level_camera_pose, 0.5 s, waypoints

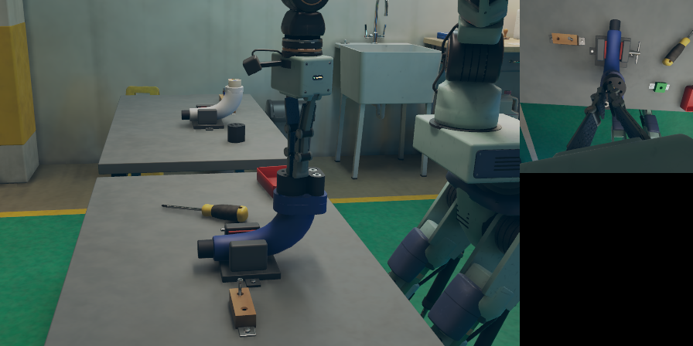R 68 286 947, 0 100 0, -48 0 88, 8. Base. Camera 476, 1 30 95, 100 -2 0
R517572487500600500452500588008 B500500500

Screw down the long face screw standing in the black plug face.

R517572487500600500403499523023
